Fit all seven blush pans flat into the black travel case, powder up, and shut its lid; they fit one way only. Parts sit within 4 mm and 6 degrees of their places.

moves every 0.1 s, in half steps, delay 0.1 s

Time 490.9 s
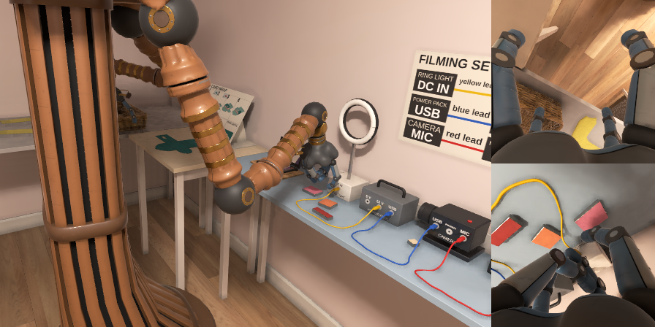C521 R578636559525594524567465565000t500533617i532500679m500493651r468500679e498609468 L338627702500600500545500411196t500610679i610500679m500390679r390500679e433565661

R517518457t500501505
R511520472
R503520484
R501512492t500501502
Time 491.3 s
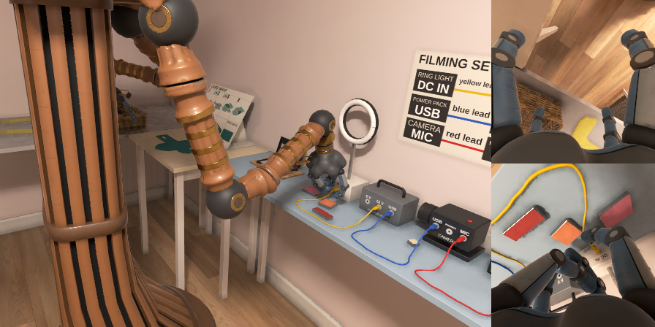C521 R582641549525594524566465566000t500533617i532500679m500493651r468500679e493611465 L338627702500600500545500411196t500610679i610500679m500390679r390500679e433565661

Rm500492493
hold
Rt500501503
Rt500500501m500496497
R498506499t500501502
R497516501t500501503
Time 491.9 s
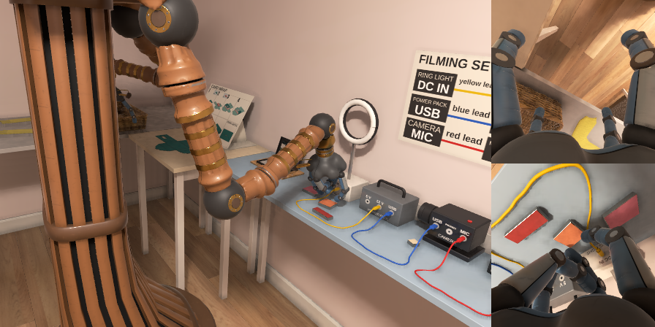C521 R582642549525594524567466566000t500533616i532500679m500493651r468500679e492611465 L338627702500600500545500411196t500610679i610500679m500390679r390500679e433565661

R497518501t500501504
R498514499501502503500m500496497
R499510497t500500501m500496497
R501508498500500500500t500499500
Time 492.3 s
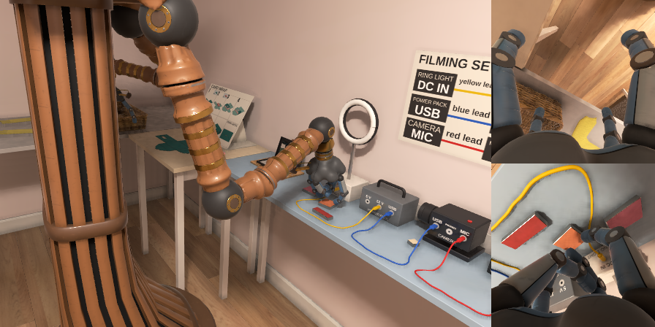C521 R582646549524594524567466566000t500533617i532500679m500494653r468500679e491612466 L338627702500600500545500411196t500610679i610500679m500390679r390500679e433565661

hold
Rt500500501
Rt500501502m500496497
Rm500496497
Rt500501503i497500500r503500500
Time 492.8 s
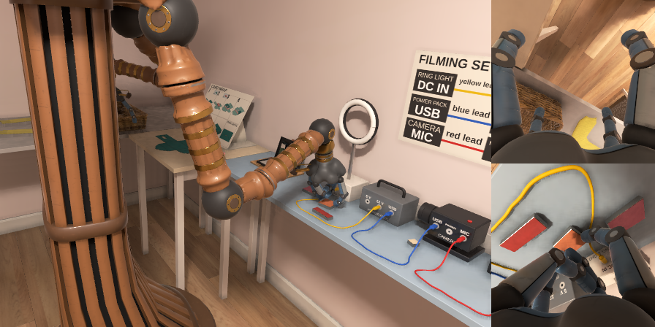C521 R582647549524594524567466566000t500533616i532500679m500493652r468500679e491612466 L338627702500600500545500411196t500610679i610500679m500390679r390500679e433565661

Rt500501504
Rt500502504m500496496
Rt500501504i497500500m500496496r503500500
Rt500500501i497500500m500496496r503500500
Rt500499500m500496497r503500500
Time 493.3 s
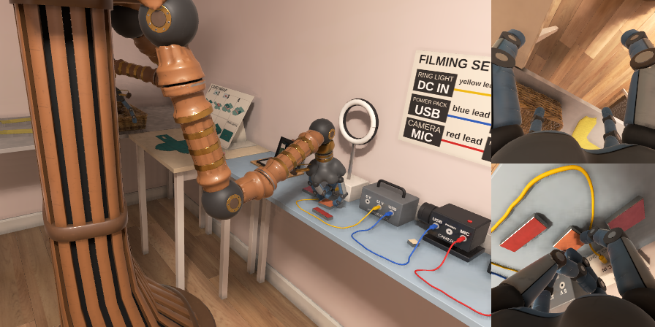C521 R582647549524594524567466566000t500534617i529500679m500495653r471500679e491612466 L338627702500600500545500411196t500610679i610500679m500390679r390500679e433565661

Ri497500500m500496497r503500500
Rt500500501i497500500r503500500
Rt500501502m500496497
Ri497499500r503500500
Rt500501503
Rt500501504i497499500
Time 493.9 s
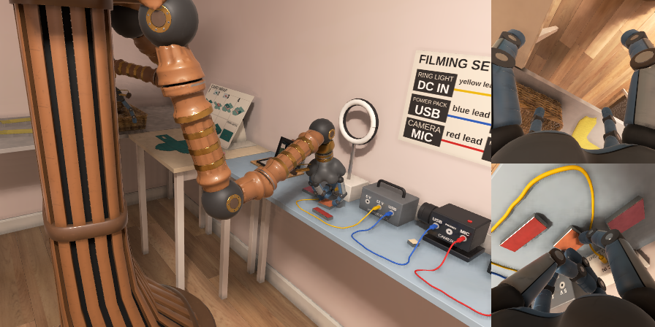C521 R582647549524594524567466566000t500533616i527500680m500494652r473500680e491612466 L338627702500600500545500411196t500610679i610500679m500390679r390500679e433565661

Rt500501505i496499499r504500499
Ri495499498r505500498
R499498497
R499496496
R503496491
